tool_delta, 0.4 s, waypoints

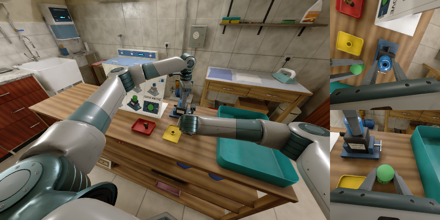R 168 511 451, 29 75 59, 90 0 -44, 56. L 115 425 594, 0 100 0, -10 0 100, 45. Camera 1385, 0 63 77, 100 0 0

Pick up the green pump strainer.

R499500501500500500484 L501500501500500620484
